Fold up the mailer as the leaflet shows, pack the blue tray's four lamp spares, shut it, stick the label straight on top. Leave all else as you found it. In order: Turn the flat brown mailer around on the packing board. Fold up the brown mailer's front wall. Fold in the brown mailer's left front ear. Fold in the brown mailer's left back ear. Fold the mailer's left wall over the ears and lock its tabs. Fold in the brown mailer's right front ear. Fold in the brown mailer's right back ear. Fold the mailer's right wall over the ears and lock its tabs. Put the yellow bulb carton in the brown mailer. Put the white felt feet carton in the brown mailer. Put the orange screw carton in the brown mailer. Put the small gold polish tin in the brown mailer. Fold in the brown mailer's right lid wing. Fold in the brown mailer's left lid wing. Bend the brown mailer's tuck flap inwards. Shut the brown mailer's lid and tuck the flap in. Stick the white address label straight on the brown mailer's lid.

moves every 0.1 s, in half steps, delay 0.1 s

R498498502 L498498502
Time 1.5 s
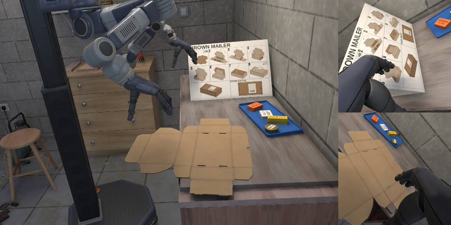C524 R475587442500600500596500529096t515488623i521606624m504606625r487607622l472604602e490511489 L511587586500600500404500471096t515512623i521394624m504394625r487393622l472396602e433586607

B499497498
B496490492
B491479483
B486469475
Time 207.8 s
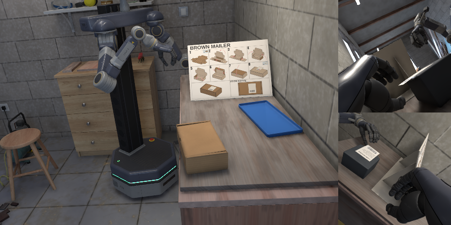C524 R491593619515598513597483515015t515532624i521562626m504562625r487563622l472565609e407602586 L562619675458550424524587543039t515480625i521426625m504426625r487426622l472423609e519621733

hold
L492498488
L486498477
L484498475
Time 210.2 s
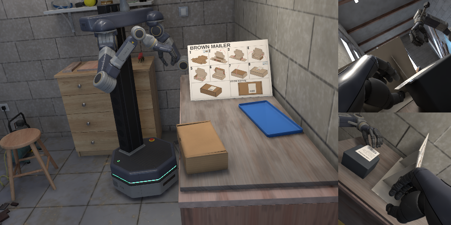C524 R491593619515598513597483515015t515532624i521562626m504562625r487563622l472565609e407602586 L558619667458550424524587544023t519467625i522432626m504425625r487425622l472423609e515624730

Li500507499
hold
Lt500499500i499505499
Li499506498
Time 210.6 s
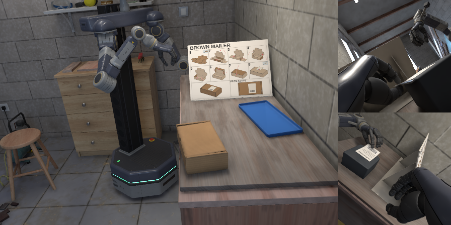C524 R491593619515598513597483515015t515532624i521562626m504562625r487563622l472565609e407602586 L558619667458550424524587544010t520458623i522440625m504425625r487425622l472423609e515624730

Li499506498
Li500506499
L498496502t500498499
L498488502t500496498i500504500
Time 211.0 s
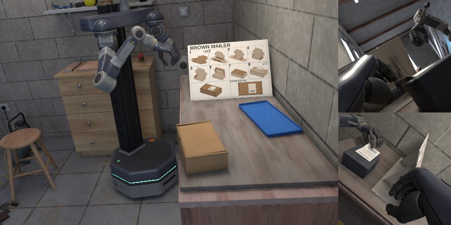C524 R491593619515598513597483515015t515532624i521562626m504562625r487563622l472565609e407602586 L558619667458550424524587544009t520459624i521445624m504425625r487425622l472423609e515624730

L496476501t500494498i499505499
L494460501t500493497i499507498
L492450501t502491496i499509496
L489444502t502490496
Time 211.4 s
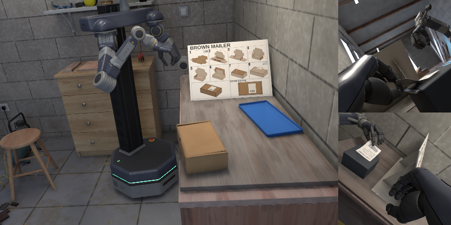C524 R491593619515598513597483515015t515532624i521562626m504562625r487563622l472565609e407602586 L557613667458550424524587544007t520458623i521446624m504425625r487425622l472423609e515624730

L487442502500498500500t502489496
L481448507500486500500t502487495e480512511
L471454513500474500500
L457454527498468498500
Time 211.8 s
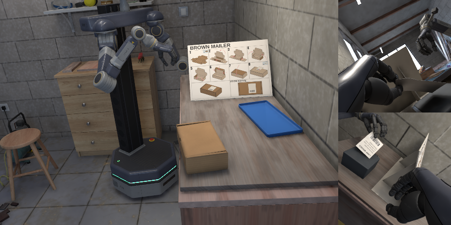C524 R491593619515598514597483515015t515532624i521562626m504562625r487563622l472565609e407602586 L554601668464550422521586546006t520456623i521446624m504425625r487425622l472422609e513625730

L446450539499466496500
L439448548501468492500
L434448554502472486500t500502501
L433450559503478484500
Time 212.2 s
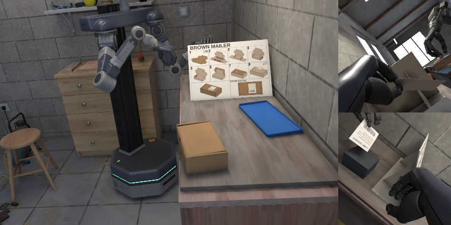C524 R491593619515598514597483515015t515532624i521562626m504562625r487563622l472565609e407602586 L543591676487552416513585551006t520456623i521446624m504425625r487425622l472422609e498632733

L437456558502486486500t500501500
L461472536501494492500t501496499i499508496
L486490512t502492497i499508496
Lt502488496i499508496
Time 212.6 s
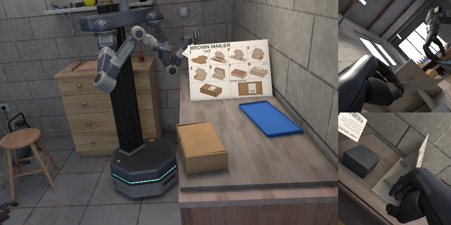C524 R491593619515598513597483515015t515532624i521562626m504562625r487563622l472565609e407602586 L533583686500554416515583553009t520461624i521450622m504425625r487425622l472422609e492634734

hold
hold
Lt501495499i500506498 B500498501
Lt501492497i500508497 B500494503
